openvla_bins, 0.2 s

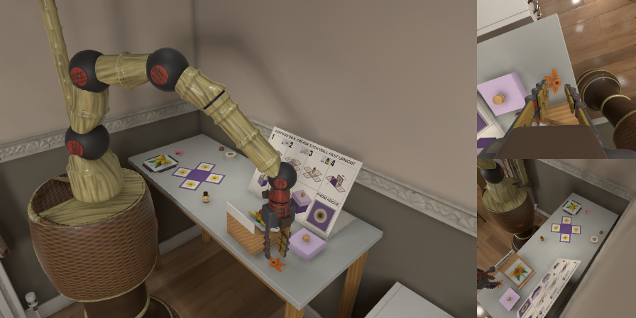R 116 291 1036, -2 88 48, -91 19 -38, 37. Base. Camera 813, 1 -88 -48

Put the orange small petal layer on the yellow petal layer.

128 138 132 128 129 129 72 128 128 128
